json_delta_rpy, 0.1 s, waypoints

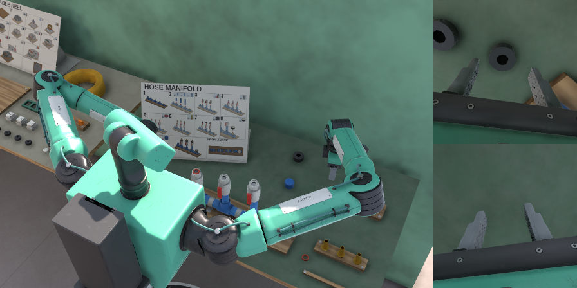R 665 -372 75, 1 0 -100, -96 -27 0, 54. L 373 227 51, 0 1 -100, 50 -87 -1, 72. Base. Camera -547 -645 1443, 59 37 -71, 49 -87 -5

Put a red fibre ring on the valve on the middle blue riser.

{"right": {"position": {"x": 6.1, "y": -50.0, "z": -14.2}, "rotation": {"roll": -0.2, "pitch": 0.0, "yaw": -0.5}}, "left": {"position": {"x": 0.2, "y": 0.5, "z": -0.2}, "rotation": {"roll": -0.2, "pitch": 0.1, "yaw": -0.6}}, "base": {"forward": 0.0, "left": 0.1, "turn_left": 0.0}}
